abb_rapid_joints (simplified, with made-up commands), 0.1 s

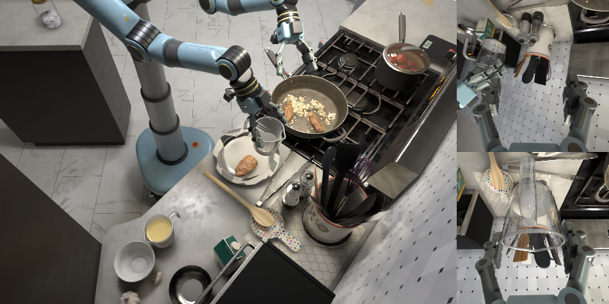R joints 42 -14 66 -12 -74 2, 707 -109 286, 57 4 -82, -7 100 0, 86. L joints 27 -5 92 27 -73 -23, 644 96 330, 65 -51 -57, 51 84 -16, 91. Torso joints 747. Camera 965 -594 1036, -35 41 -85, 76 65 0
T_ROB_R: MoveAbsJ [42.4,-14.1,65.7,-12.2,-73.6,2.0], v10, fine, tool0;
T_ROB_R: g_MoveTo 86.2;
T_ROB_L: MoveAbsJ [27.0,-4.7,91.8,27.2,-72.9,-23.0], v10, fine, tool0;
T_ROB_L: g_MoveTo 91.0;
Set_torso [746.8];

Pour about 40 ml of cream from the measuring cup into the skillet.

T_ROB_R: MoveAbsJ [44.8,-13.6,63.9,-3.0,-74.8,-12.0], v400, fine, tool0;
T_ROB_R: g_MoveTo 76.2;
T_ROB_L: MoveAbsJ [21.5,-3.8,84.7,47.7,-54.2,-45.5], v1000, fine, tool0;
